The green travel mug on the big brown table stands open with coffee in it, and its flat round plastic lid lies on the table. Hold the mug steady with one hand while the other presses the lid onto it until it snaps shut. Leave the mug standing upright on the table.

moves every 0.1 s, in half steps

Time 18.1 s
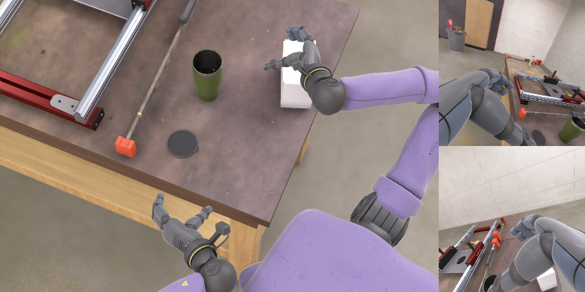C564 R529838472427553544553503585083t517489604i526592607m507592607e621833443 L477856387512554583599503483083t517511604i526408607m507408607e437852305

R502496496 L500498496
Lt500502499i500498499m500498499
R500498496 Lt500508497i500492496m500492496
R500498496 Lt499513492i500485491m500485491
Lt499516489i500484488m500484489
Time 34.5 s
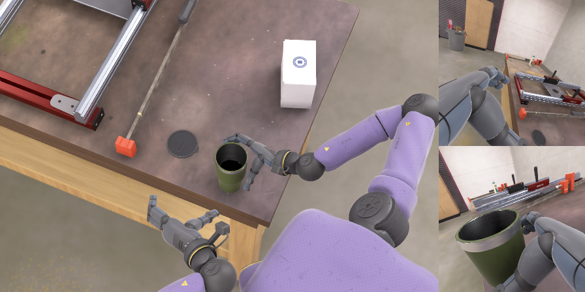C564 R507926443423557473465497594083t517473594i526608596m507608596e614875453 L477856387512554583599503483083t517525596i526395598m507395598e437852305

R536488510502498490500
R542486516504496484500
R538486520508490478500
R528486526510484474500
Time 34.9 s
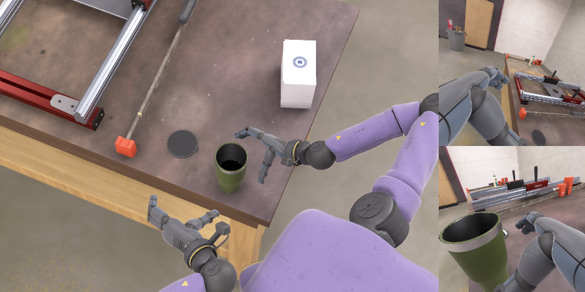C564 R516924447433568471459498591083t517473594i526608596m507608596e622867450 L477856387512554583599503483083t517525596i526395598m507395598e437852305

R514486532512480474500
R502486536512476476500
R494486540514474478500 L502502500
R490488540514472480500 L504508504500502500500
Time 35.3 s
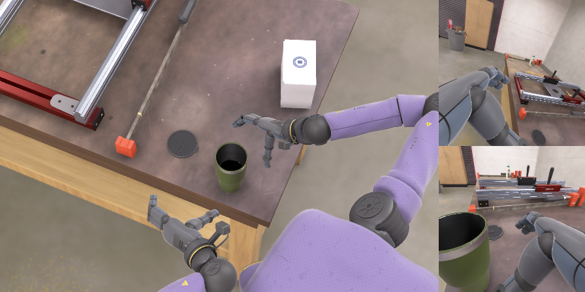C564 R516922456451581468443498582083t517473594i526608596m507608596e623864449 L477856388513554583599503483083t517525596i526395598m507395598e437852305

R488488540514470482500 L506520510502506500500
R486488540514470482500 L508530514502508500500
R482490534514470482500 L508540520500510498500
R476494528514468484500 L510548526500512498500
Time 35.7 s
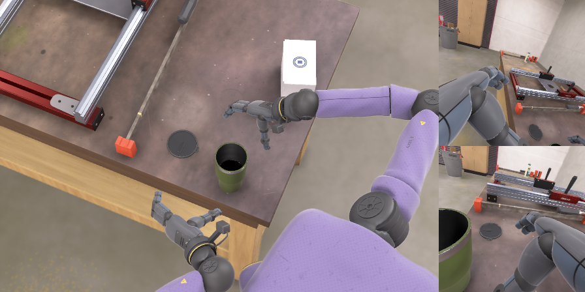C564 R513920465469590468426499568083t517473594i526608596m507608596e618867452 L479864393519554582597502477083t517525596i526395598m507395598e437857307

R468498520516466488500 L512550528502512498500e498538506
R462502514516466492500 L512550528502512500500e500534506
R460504510516466492500 L512550528502512500500e502536506
R458504508516466492500 L512550528502512498500e504538508
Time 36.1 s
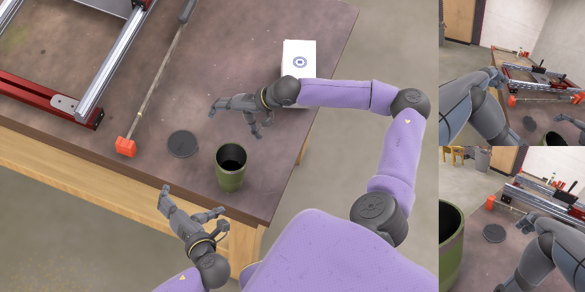C564 R505922469483595473411498546083t517473594i526608596m507608596e608873456 L482876400526553581595502468083t517525596i526395598m507395598e437865309

R458506506516464494500 L512552528500512498500e504538508
R458508506514464494500 L510552528500514500500e504538504
R456506506514466494500 L510550528502512500500e506536506
R456506504516466496500 L512550528502512498500e508536508
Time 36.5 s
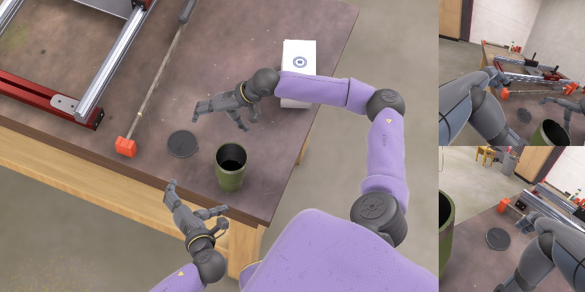C564 R495924471494598480402498521083t517473594i526608596m507608596e595879459 L484888406534552578591501459083t517525596i526395598m507395598e439873310

R456508502516466498500 L512552530502512498500e508536508
R456508498514466498500 L512552530502512498500e510534508
R456510494512464500500 L512550528500512498500
R454510490512464502500 L512550528500512500500
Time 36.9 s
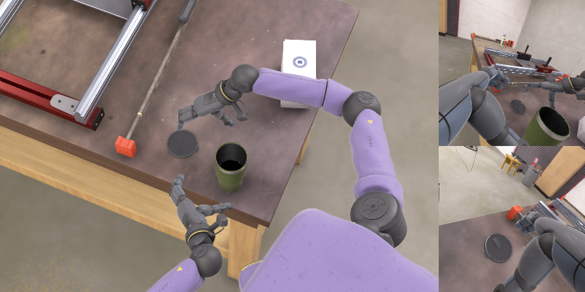C564 R486927472499599488400498494083t517473594i526608596m507608596e581882460 L487899414542551575587500451083t517525596i526395598m507395598e441881312

R454512490512464504500 L512550528502514500500
R454510490510464504500 L510550528502512498500e514528512
R456512490510466502500 L512546526500510498500e514522514
R460516490510468502500 L514540526500510500500e516522516
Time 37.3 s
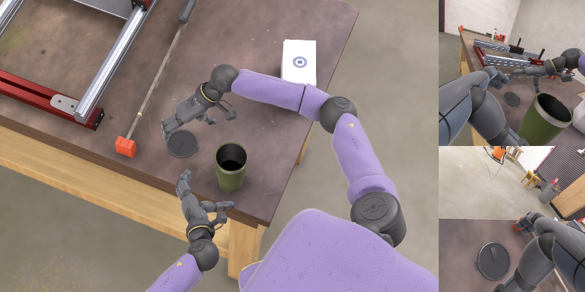C564 R475930470499600496405497468083t517473594i526608596m507608596e568886458 L489911420549550571582500443083t517525596i526395598m507395598e444887315

R468520490508474502500 L512532522502506500500e516518516
R476522492506480502500 L512522518502504500500e514514514
R488520494504488502500 L508512510
R496516496 L506504506
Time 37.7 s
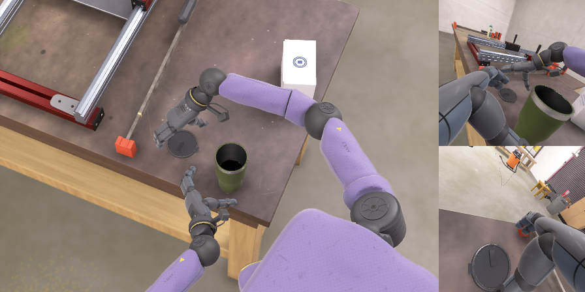C564 R471936470498600499410497456083t517473594i526608596m507608596e559888455 L491916424551550570581500441083t517525596i526395598m507395598e447891318

R500508498
L502496498
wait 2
R502496496
hold
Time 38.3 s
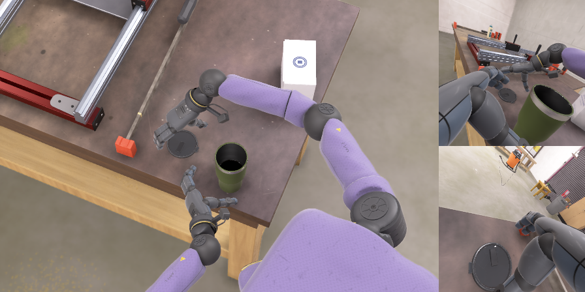C564 R471937470497600499410497457083t517473594i526608596m507608596e559888455 L492915425551550570581500441083t517525596i526395598m507395598e448891318

L502496494
L502494494
hold
hold
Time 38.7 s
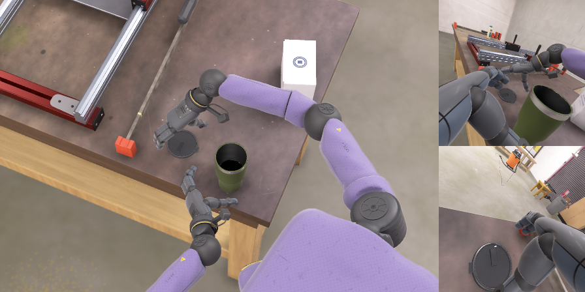C564 R471937470497600499410497457083t517473594i526608596m507608596e559888455 L492915424551550570581500441083t517525596i526395598m507395598e447891318

R502502496t500502501i500498502m500498502 L502502502
R502510498t500508506i500495504m500495504 L506506508
R502518498i500495504m500495504 L514512516
R502526498t500503502i500494504m500494504 L518516524
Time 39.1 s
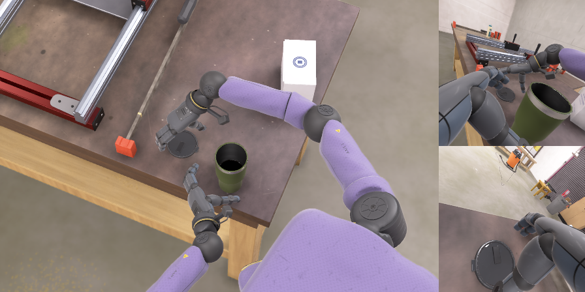C564 R471940470498600499410497457083t517479599i526603600m507603600e559890454 L494918428551550570581500441083t517525596i526395598m507395598e449892320

R502528498i500494504m500494504 L522520530e528510530
R502528498t500501500 L524522534
R502524498i500498501m500498501 L526522534e538524528
R502518496t500504502 L526522530e542536522
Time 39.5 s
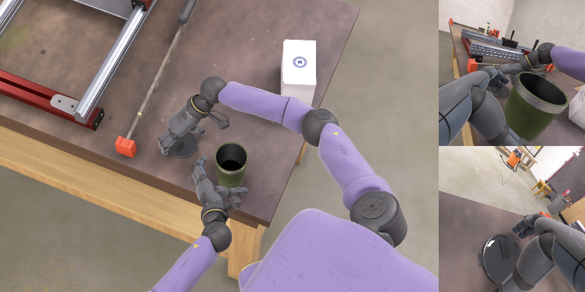C564 R471946470498600499410497457083t517480599i526598603m507598603e558892453 L498922435551550570581500441083t517525596i526395598m507395598e457896327

R500512496i500496501m500498500 L522516526e540538518
R500510496t500499500i500499500m500499500 L518514522e536534514
R502506496t500501500i500498500 L514510514e528520510
R502504498i500501500m500501500 L508506508
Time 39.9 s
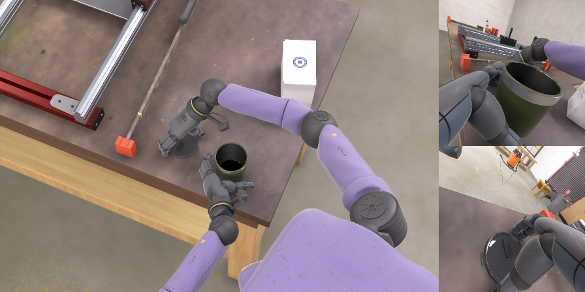C564 R471948470497600499410497457083t517482600i526597603m507597603e557894452 L502926440551550570581500441083t517525596i526395598m507395598e464903330

Ri500502500m500502500 L504500502
hold
Rt500501501 L500498498
hold
R502502496t499505503i500495503m500495503 Lt500497502i500505503m500505503
R504496496 Lt500495503
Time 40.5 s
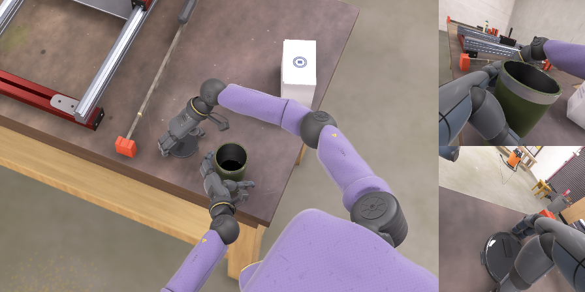C564 R471948470497600499410497457083t517482601i526597604m507597604e557893452 L503927441551550570581500441083t517524596i526396599m507396599e465903330

R504492498500500498500t500506503i500494503m500494503 Li500504503m500504503
Rt500507503i500493501m500493501 Lt500497502i500504503m500504503
Rt500507503i500493501m500493501 Li500504503m500504503
Lt500498502i500505503m500505503
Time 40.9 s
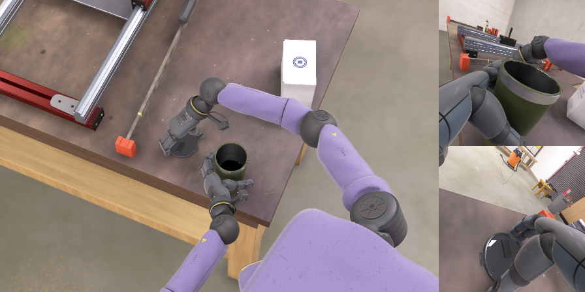C564 R471948470498600499410498457083t517488604i526591606m507591606e557893452 L503927441551550570581500441083t517520600i526402603m507402603e465903330

R504502496i500494500m500494500 Lt500497502i500505503m500505503
R502504496t500505501i500494500m500494500 Li500505503m500505503
R502506498i500494500m500494500 Lt500495502i500505502m500505502
R504506498t500499500i500494501m500494501 Lt500493503i500505501m500505501
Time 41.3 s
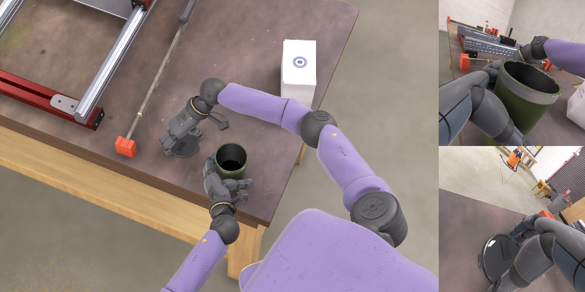C564 R471948470498600499410497457082t517489604i526587606m507587606e557893452 L503927441551550570581500441083t517517601i526407606m507407606e465903330

R504508498i500493501m500493501 Li500505500m500505500
Lt500496502i500505500m500505500
Lt500496502i500505500m500505500
Li500499500m500505500
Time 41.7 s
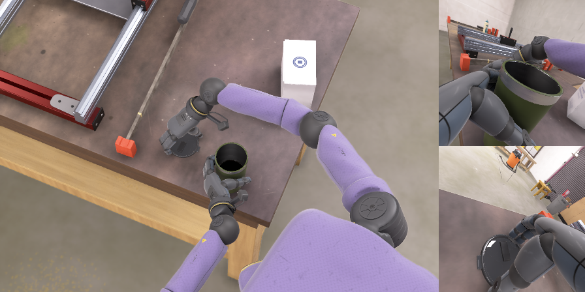C564 R471948470497600498410496457082t517487603i526584606m507584606e557893452 L502927441551550570581500441082t516510604i526413606m507413606e465903330

Ri500495500m500495500 Lt500497501i500498500m500505500
Ri500499500m500499500 Lm500505500
Rt500506502i500497501m500498501
Rt500510503i500494501m500497501
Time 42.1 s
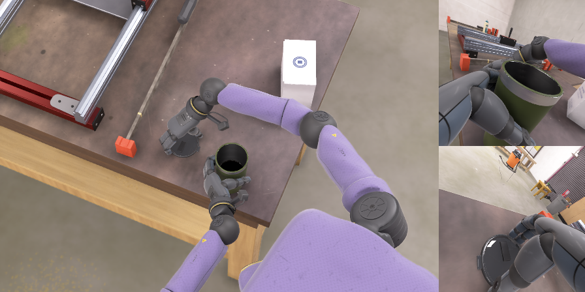C564 R471948470497600498410496457081t517488604i526585606m507585606e557893452 L503927441551550570581500441080t516509605i526414606m507414606e465903330

Rt500510503i500492501m500495501 Lt501497501i500501500m500501500
Rt500508502 Lt501491502i500505500m500503500
Lt501484504i500511501m500506501
Lt501477503i500516500m500509501
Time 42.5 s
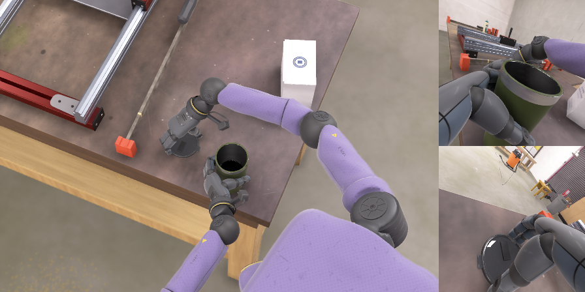C564 R471948470497600498410497457080t517489604i526584607m507584607e557893452 L503927441551550570581500441076t517506606i526414606m507414606e465903330

Lt500480503i500517501m500509501
Rt500510503i500489500m500492500 Li500517500
Lm500510500
L498498500
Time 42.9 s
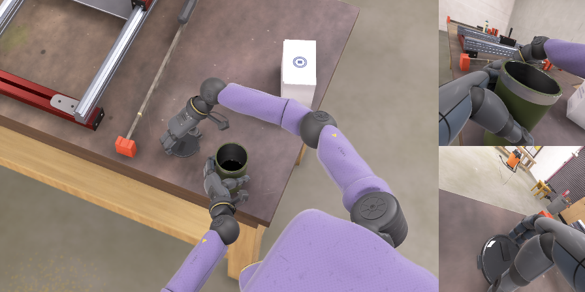C564 R471948470497600498410496457079t517489604i526583606m507583606e557893452 L503927441551550570581500441075t516504606i526414607m507414607e465903330

R506508498
hold
hold
R506510498t500508502i500493500m500495500
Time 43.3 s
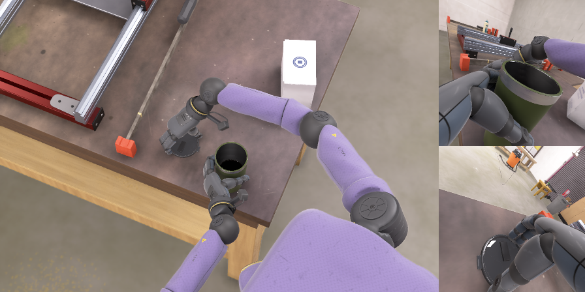C564 R471948470497600498410497457078t517489604i526583606m507583606e556893452 L502927441551550570581500441075t516504606i526414607m507414607e465903330

R506512498t500507502i500494500m500496500
Rt500506502
R506512498t500505502i500495501
Rm500497501
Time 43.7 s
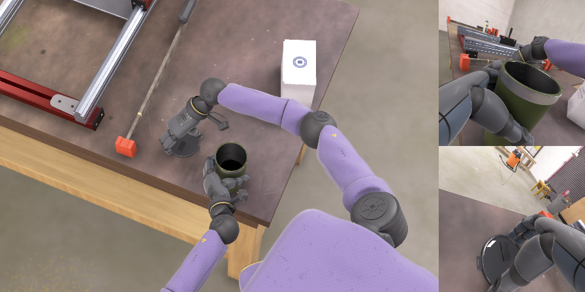C564 R471948470497600498410497457079t517488604i526583606m507583606e556893452 L502927441551550570581500441075t516504606i526414607m507414607e465903330

Rt500505502i500496501
hold
R506506498i500495501
R506498498
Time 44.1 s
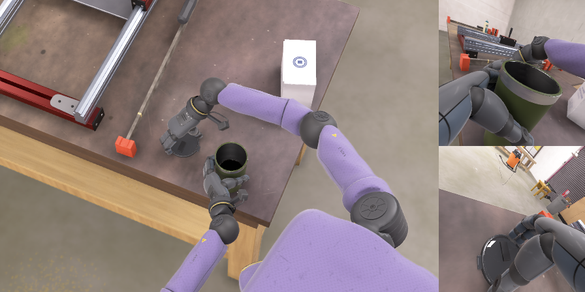C564 R471948470497600498410497457079t517489604i526583606m507583606e557893452 L502927441551550570581500441075t516504606i526414607m507414607e465903330

R506488498m500496500 Lt501482502
R504478498
R502480496i500495500
Rt500506502
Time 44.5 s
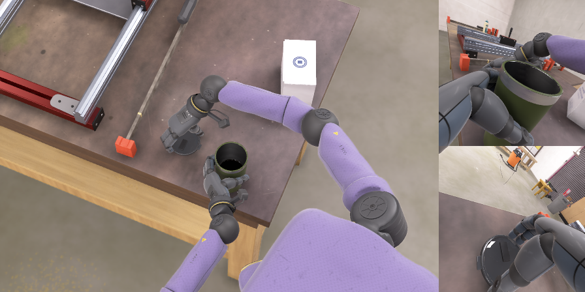C564 R472945470498600499410498457079t517488604i526583607m507583607e558892453 L502927441551550570581500441073t516503606i526414607m507415607e465903330

R500494496
hold
hold
hold
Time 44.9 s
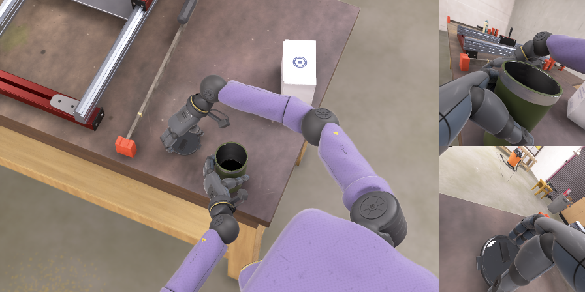C564 R472945470498600499410498457079t517488604i526582607m507582607e558892453 L502927441551550570581500441073t516504606i526415607m507415607e465903330

R502492496
R504484496500504500500
R510470496500510500500
R516458496500516500500
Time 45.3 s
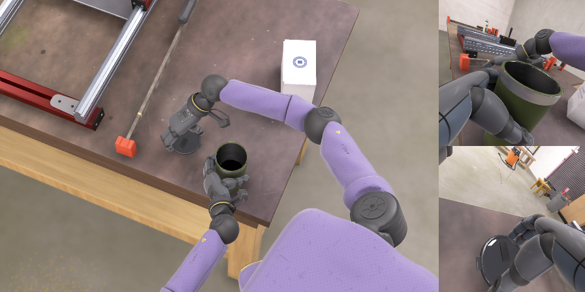C564 R472942470498600499408498460079t517488604i526582607m507582607e560891454 L502927441551550570581500441073t516504606i526415607m507415607e465903330

R522444496500522500500
R526432494500528500500
R530424492500532500500
R534422492500536500500
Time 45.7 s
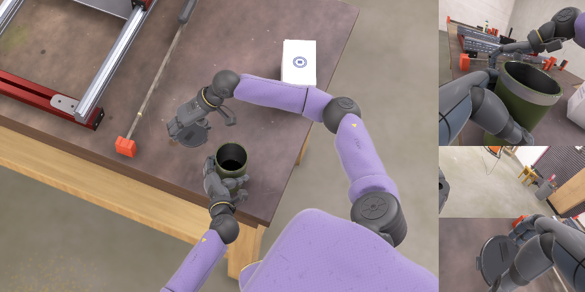C564 R477930469498600499403498476079t517488604i526582607m507582607e572885458 L502927441551550570581500441073t516504606i526415607m507415607e465903330

R534418492500538500500
R534418492500538500500
R534422490500536500500
R536428486500534500500
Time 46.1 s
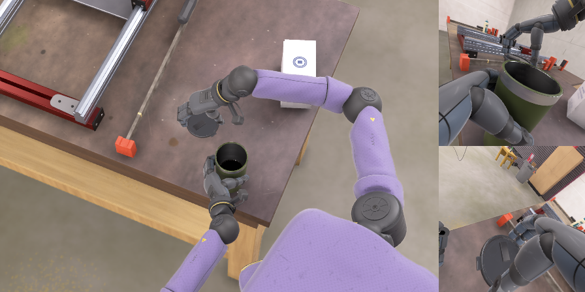C564 R485911468498600501400498507079t517488604i526582607m507582606e582878460 L502927441551550570581500441073t516504606i526415607m507415607e465903330

R540440478500528500500
R542452470500520500500
R546468460498514500500e540480498
R550480450498508498500e544482496 Lt501484502m500510501
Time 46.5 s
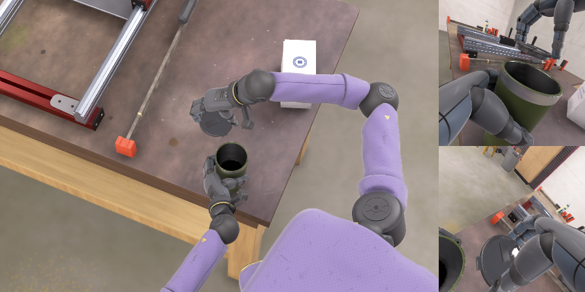C564 R494901462498600501403498523079t517488604i526582606m507582606e591873460 L502927441551550570581500441073t516504606i526415607m507415607e465903330

R552490444e546486494
R550496444500500500500
R542498452
R534498462
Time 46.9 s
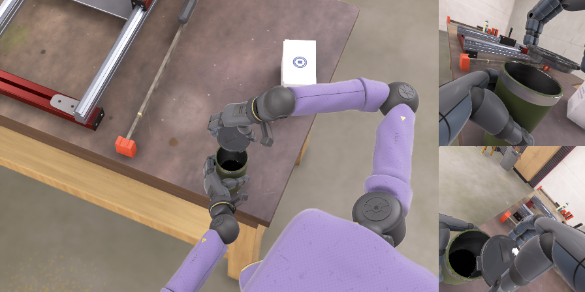C564 R505900451498600501403498524079t517488604i526582606m507582606e601870459 L503927441551550570581500441073t516505606i526416607m507416607e465903330

R524498472
R514496482
R506496490
hold
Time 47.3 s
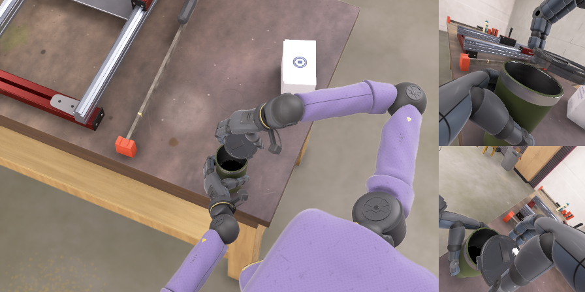C564 R509900448498600501403498524079t517488604i526582606m507582606e604869458 L502927441551550570581500441073t516505606i526416607m507416607e465903330

hold
R498498494
R494498490
R488500484498500500500
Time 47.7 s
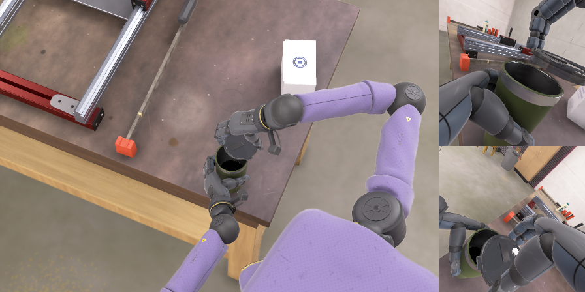C564 R508900447498600500403498524079t517488604i526582606m507582606e604870458 L502927441551550570581500441073t516505606i526416607m507416607e465903330

R482502480
R480504478496500498500
R482506478
R486510482498502500500
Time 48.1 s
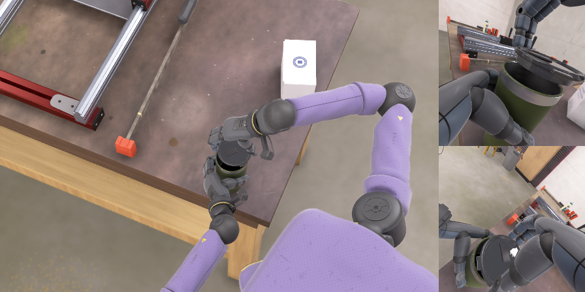C564 R504902443499600498403499524079t517488604i526582606m507582606e598872459 L502927441551550570581500441073t516505606i526416607m507416607e465903330

R492514486
R498514492
R500514496
R500514498
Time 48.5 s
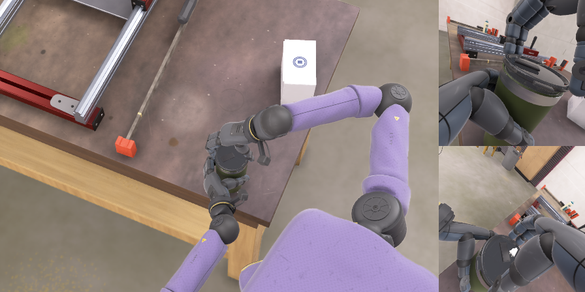C564 R503906442499600497403499525079t517488604i526582606m507582606e597873459 L502927441551550570581500441073t516505606i526416607m507416607e465903330

R500510498
R500504498
R502504498
hold
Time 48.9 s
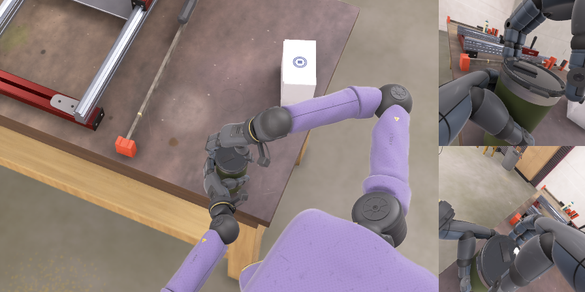C564 R503907442498600497403499525079t517487604i526582606m507582606e597873459 L503927441551550570581500441073t516505606i526416607m507416607e465903330

R502504498
hold
hold
R502506498t500514504i500492500m500495500
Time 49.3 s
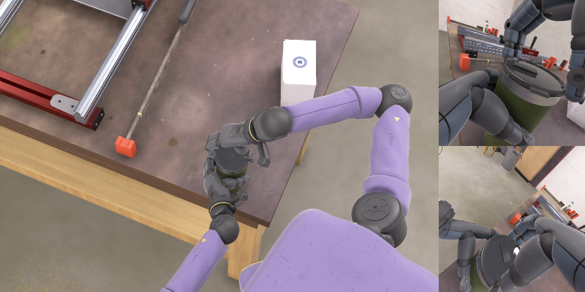C564 R503907442498600498403499525079t517487603i526582606m507582606e597874459 L502927441551550570581500441073t516505606i526416607m507416607e465903330

R502510498t501525505i500484499m500491500
R502512498t501536504i500477498m500488500
R502516498m500488500
R502520498
